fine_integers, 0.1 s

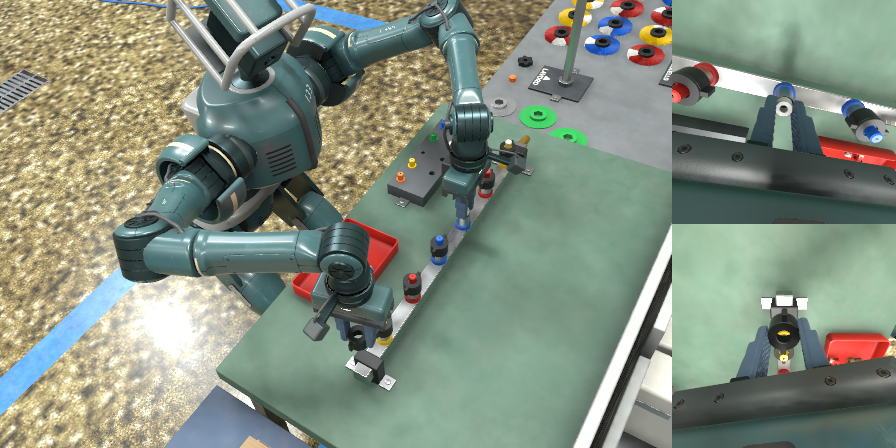R 494 -333 155, 0 0 -100, -97 -23 0, 31. L 496 35 101, 0 0 -100, 2 -100 0, 18. Base. Camera 829 -722 986, -44 50 -74, 82 56 -11
49373,-33282,15462,-24629,19470,-60,3134,49564,3469,10053,-31395,-236,15,1809,0,0,0

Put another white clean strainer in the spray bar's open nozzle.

49384,-33283,15446,-24631,19472,-54,45,49565,3469,9954,-31401,-240,22,2809,5,-8,-1
